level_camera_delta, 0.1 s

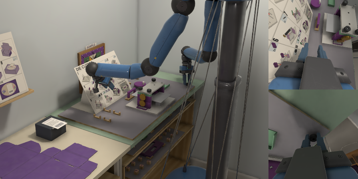R 384 962 2372, 5 98 -20, 97 0 24, 25. L -138 837 1993, 36 71 61, 86 0 -52, 34. Base. Camera 1001, 0 39 92, 100 -1 0

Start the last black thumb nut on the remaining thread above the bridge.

R485468481501503500476 L500500500
